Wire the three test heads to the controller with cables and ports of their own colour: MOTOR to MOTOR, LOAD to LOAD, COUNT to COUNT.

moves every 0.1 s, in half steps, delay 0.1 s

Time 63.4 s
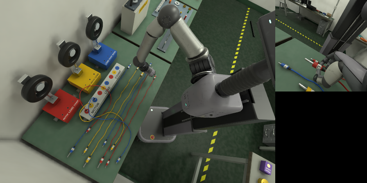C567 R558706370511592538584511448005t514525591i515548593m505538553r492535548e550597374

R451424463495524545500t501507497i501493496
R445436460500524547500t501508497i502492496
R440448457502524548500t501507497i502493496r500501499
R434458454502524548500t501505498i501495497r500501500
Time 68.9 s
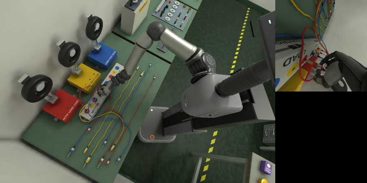C567 R471701327413547512483494402005t514526591i516548593m505538553r492536548e544620376

hold
R502500498
hold
hold
R500506500t502508497i501492495m500499501r500499501
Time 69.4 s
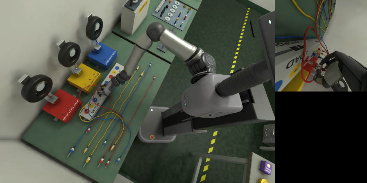C567 R471702327413547512483494402005t514526591i516548593m505538553r492536548e543620376

R500514500t502512495i502488493r500499500
R500522500t502513494i502488492
R502526500m500501499r500501499
R504528501t502514494i503487492
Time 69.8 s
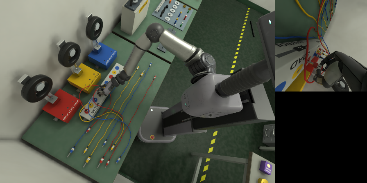C567 R471704327413547512483494402004t514526590i515548592m505537554r492535548e543622375

R502532502t503516492i503485490
R502532502t504518490i504483488
R505536503t505520489i505481486
R505540505t505522488i505479485
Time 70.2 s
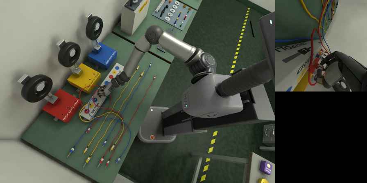C567 R471706327412546512483493402003t512527589i515548591m505538553r492537547e542624374

R503544506t506524486i506478483r500500499
R503534504i506477482
R505524503
R502512502
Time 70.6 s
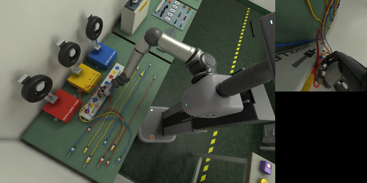C567 R471709327412546512483493402002t511528589i515548592m505538553r492537547e542627374

R502500500503500495500e503496506
R502498500
hold
hold
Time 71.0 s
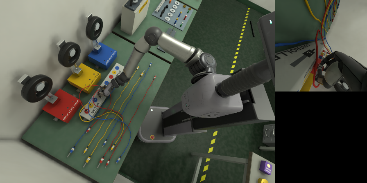C567 R471709327413547512483494402003t512528590i515548592m505538553r492536546e542626374

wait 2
R502500500t503513494i503487493
R502498500t499500500i500499500
R502496498t500499500i500501500
R504492497t500498499i500502499
R513480496t500496499i500502499
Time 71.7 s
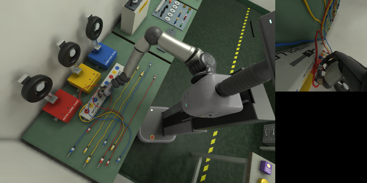C567 R471709327413548513483495402006t512526590i515550593m505538553r492536546e542626374

R525464494t500493500i499508499m500499502r500499502
R539444491t501494500i499508499m500499505r500499504
R545430492502500498500t502499501i499505500m500499506r500499504
R547428502512498488500m500500506r500499505
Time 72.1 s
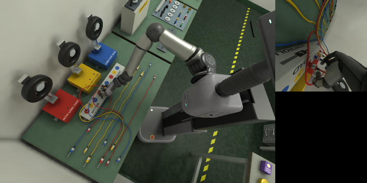C567 R475703326413548513483495402015t512519590i514558591m505537556r492535549e543622376

R545436513523498478500m500500504r500499504
R542454521533496468500m500500503r500499504
R537468526537494464500t501500500
R536478533536494460500
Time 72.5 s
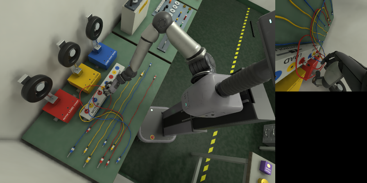C567 R482694328419555517484508402014t513521591i514558592m505537562r492534554e547607376

R538484534536494458500
R544488535531492456500
R550488534529490455500
R557490535525488453500
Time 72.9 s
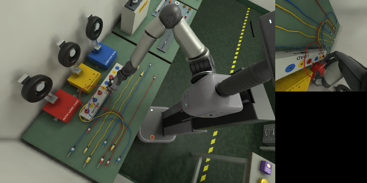C567 R488693334431568525493528404014t514521591i514558592m505537562r492534555e550594370

R563492536522484452500
R567494538520484452500
R569494539520482452500
R570496543518480452500
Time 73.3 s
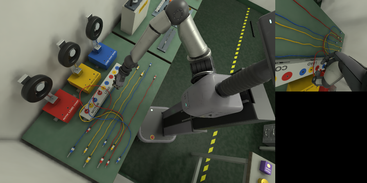C567 R498692340448580529509539408014t514521591i514558592m505537562r492534555e554587369

R568496545518478452500
R565498550518478452500
R565498552518476452500e505500503
R565502552516476453500
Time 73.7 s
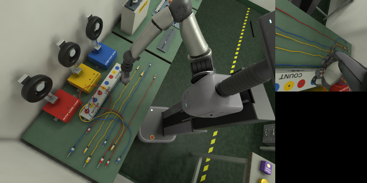C567 R509692347466588533529543415014t514521591i514558592m505537562r492534555e557586372

R567504548513474453500
R570512545511472454500
R572518543507472454500
R574524541502472453500
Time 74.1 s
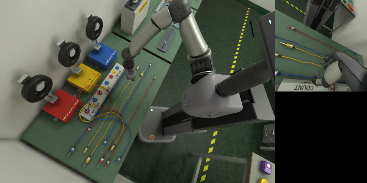C567 R520693355483592535551539423014t514521591i514558592m505537562r492534555e557587373

R575530534498472454500
R574538530498474452500
R572546529498474452500
R565558526500474453500
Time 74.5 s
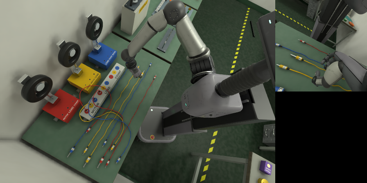C567 R532698361501594534570523432014t514521591i514558592m505537562r492534555e554592375

R553568524505472455500
R537578518507474458500
R524580512510478464500
R513568506510484472500
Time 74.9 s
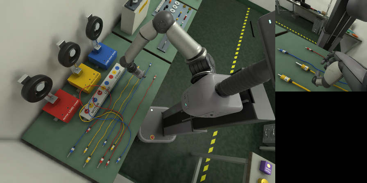C567 R540709365519591537582506443014t514521591i514558592m505537562r492534555e546603372

R507550503509488482500
R504528501
R504514499503496495500
hold
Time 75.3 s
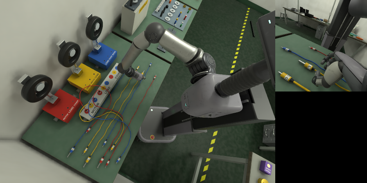C567 R541717366526587542586500449014t514521591i514558592m505537562r492534555e540614367

hold
hold
hold
R514512510500496502500
R526526520500492502500
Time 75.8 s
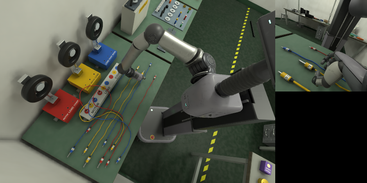C567 R541717366526587543586499449014t514521591i514558592m505537562r492534555e540615367

R533536525500492502500
R530538523500492502500
R521536519
R514530514502496500500
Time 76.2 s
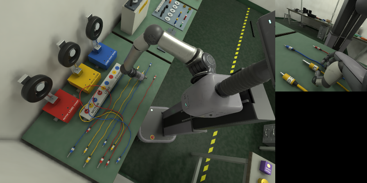C567 R546723370523587544588500453014t514521591i514558592m505537562r492534555e540617368

R507520507
hold
hold
hold
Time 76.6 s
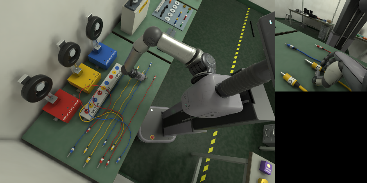C567 R547725371523586544589500454014t514521591i514557591m505537562r492534555e539620368

hold
Rt500503500i500498501
R502502502500500502500t500505500i500496501
hold
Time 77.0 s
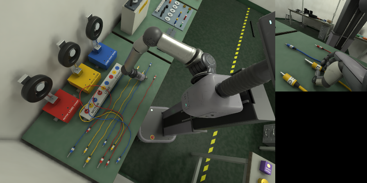C567 R547725371524586544589500454012t514522591i514557591m505537562r492534555e539620368

Rt500503500i500501501
Rt500502500
hold
Rt500497500i500499500
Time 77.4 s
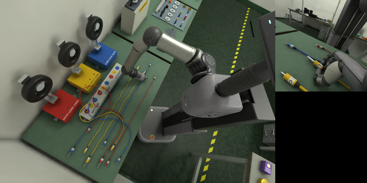C567 R547726371523587544589500454008t514526590i514556591m505537562r492534555e539620368

Rt500500499i500496499m500500499r500500499
Rt500504498i501493498m500500497r500500497
R500500500t501507497i502491497
Rt501507497m500500497r500500498
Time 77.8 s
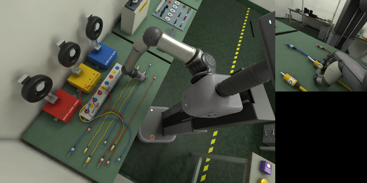C567 R547726371523587544589500454005t514527589i515553590m505537560r492534553e539620368

Ri501494498m500500497r500500498
Rt501506498r500500498
Ri501493498m500500497r500500498
R500488498t501506498r500500498
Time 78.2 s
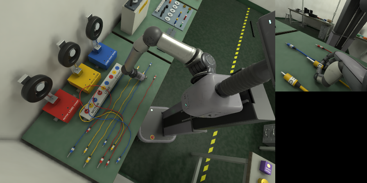C567 R547726371523587544589500454003t515529589i515552590m505537557r492534551e539620368

R500466498t501507497i501492497m500500498r500500498
R498438498497504507500m500500498r500501498
R491412495492510515500
R484396490490516524500
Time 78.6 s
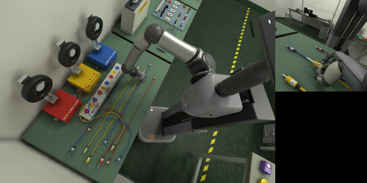C567 R546720371522587544588501453003t515529589i515551591m505537554r492535548e540617368

R479388485487520533500m500501499r500501499
R474392480488522540500
R471402474491524544500
R469416471495526545500
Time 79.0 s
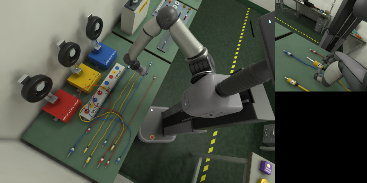C567 R542704369510593536582513444003t515529589i515551591m505538553r492536547e550600375

R466430469500524547500
R462442468502524548500
R458454466504524548500
R451464463502524548500
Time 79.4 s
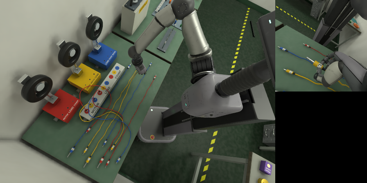C567 R536693365491593536568532434003t515529589i515551591m505538553r492536547e561587377

R445474460500524547500
R439484460498524547500
R432494459496524547500
R430502459494524548500
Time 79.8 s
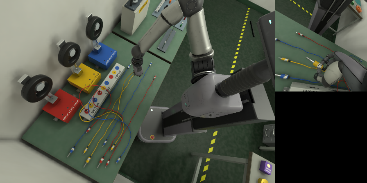C567 R527690359473588539549547426003t515529589i515551591m505538553r492536547e565580374

R428504459490522548500
R429502461488522549500
R431500461485522547500
R433496462483524545500
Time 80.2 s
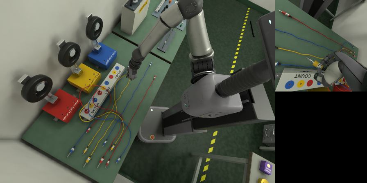C567 R515690353456581539526553419003t515529589i515551591m505538553r492536547e563579369

R435494464479524544500
R436490468475522545500
R436488470473518543500
R437486472468514542500
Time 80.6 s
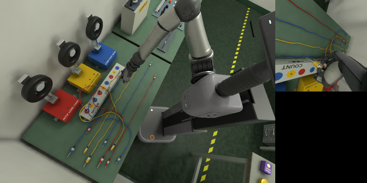C567 R505689348443573537504547412003t515529589i515551591m505538553r492536547e560579366

R437484472466510540500
R437484472464506540500
R439482474462502539500e505574592
R439482476462500539500
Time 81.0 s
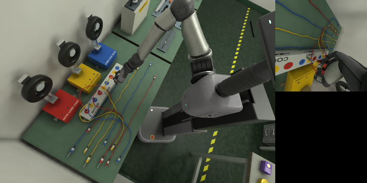C567 R494687343430565528490530405003t515529589i515551591m505538553r492536547e559585372

R437482476462498539500
R435486476465500536500
R435490474471504535500
R443494475477508530500
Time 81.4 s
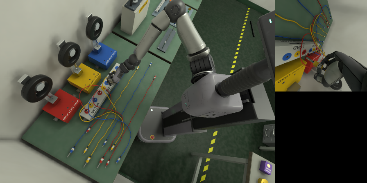C567 R484684339418555515487508401003t515529589i515551591m505538553r492536547e559598385

R456496477486508523500
R471498483490506514500
hold
hold
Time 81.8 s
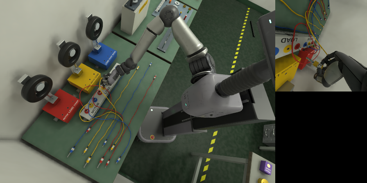C567 R477683336412546515483498402003t515529589i515551591m505538553r492536547e555605386

hold
hold
hold
R502516498504500499500
R500536500506500497500
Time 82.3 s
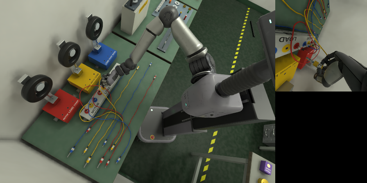C567 R476683336412545515482497402003t515529589i515551591m505538553r492536547e555606385

R500554502510500496500
R498562502509500494500e472530480
R500560502509502494500e475530482
R500552500e480532487
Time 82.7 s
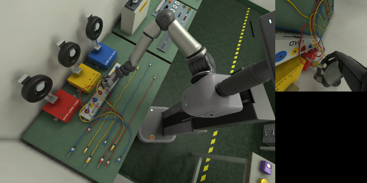C567 R476691337413547516482502402003t515529589i515551591m505538553r492536547e552609383

R502542498
R502532498
R502520498
R502510498
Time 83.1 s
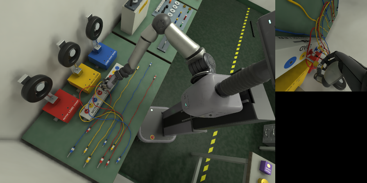C567 R476698337414548518481504402003t515529589i515551591m505538553r492536547e549613381

hold
hold
hold
hold
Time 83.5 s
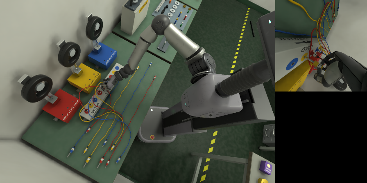C567 R476699337414548518481504402003t515529589i515551591m505538553r492536547e548615381

hold
R502502500502498500500
R502506500
R502510500502498498500
R502510500
R502510498
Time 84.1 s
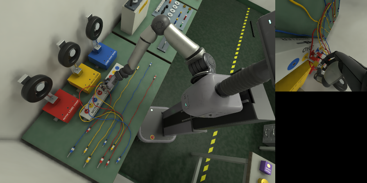C567 R476700337414548518482505402003t515529589i515551591m505538553r492536547e548615381

R502510498
R502508498
hold
hold
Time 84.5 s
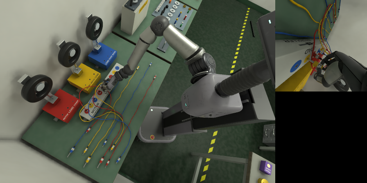C567 R476702337414548518482505402003t515529589i515551591m505538553r492536547e548616381

hold
R500506500t501510496i502490495
R500514500t502517491i503483490m500500501
R500522500t503522486i504479485
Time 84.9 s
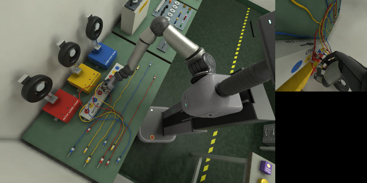C567 R476703337414548518482505402003t515529589i516551591m505538553r492536547e547616381

R502526502
R502528502502500500500i504478484m500500499
R502530502i505478484
R502532502
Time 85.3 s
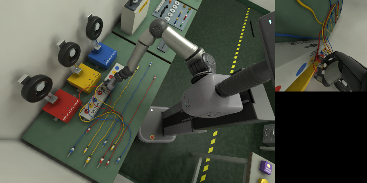C567 R476706337414548518482505402001t514531589i515551591m505538553r492536547e546619380

R505536503
R503538504
R505536503
R505536503
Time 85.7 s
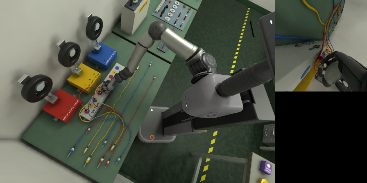C567 R476708337413547518482504402001t513531588i515552591m505538553r492536547e546622379

R502530502
R502516500
R502504498
R502502498
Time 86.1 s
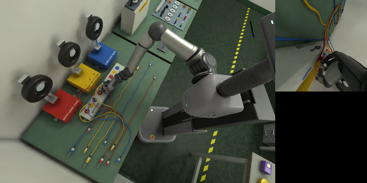C567 R476709337413547517482504402001t511531588i515551591m505538553r492536547e545623379

R502502498
hold
hold
R502506500
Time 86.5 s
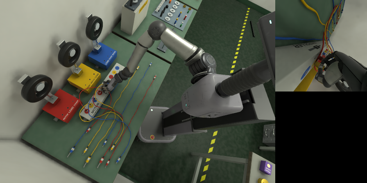C567 R476708337414548518482505402001t512531588i515551591m505538553r492536547e545621379

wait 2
R502498500502500498500
R502490500
R502482500501500496500e510484511
R502474500
R502468500501500496500
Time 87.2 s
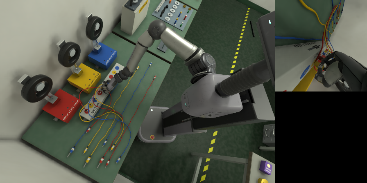C567 R476708337415549518483505402001t514530589i515551591m505538553r492536547e546620379

R504462497
R504462497500502498500
R506470499
R504484499
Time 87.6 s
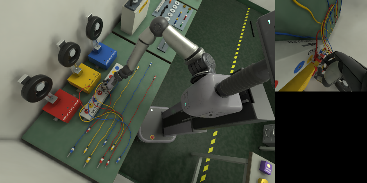C567 R476703337415550518482506402001t514531589i515551591m505538553r492536547e547616380

R502490500500500498500
hold
R502498498
hold
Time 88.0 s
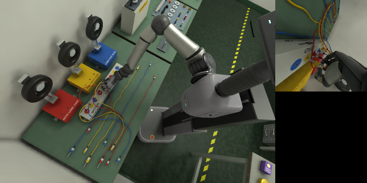C567 R476701338416551518482506402001t514531589i515551591m505538553r492536547e548614381

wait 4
R500500498
hold
hold
hold
R502478498502500502500
R506462497505500503500
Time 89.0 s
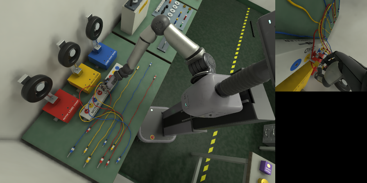C567 R476701337416551518482506402001t514531589i515551591m505538553r492536547e548615381

R522454498
R540460499504500501500
R557472503
R565484503
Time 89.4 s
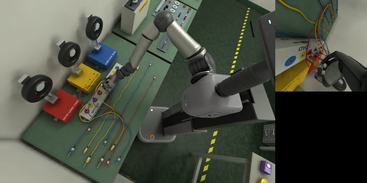C567 R479695337415550519482508402001t514531589i515551591m505538553r492536547e550609381

R565502501e522494523
R559518500e511510516
R542538499e498528511
R527552493
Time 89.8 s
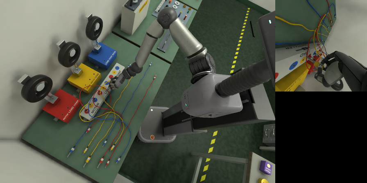C567 R489696338415550520482508402001t514531589i515551591m505538553r492536547e553607384

R508550476
R491540461
R481524446
R473510438
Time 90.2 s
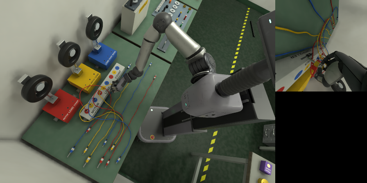C567 R490703335415550520482508402001t514531589i515551591m505538553r492536547e550612382

R469502434
R467498433
R468498432e469508448
R469492434
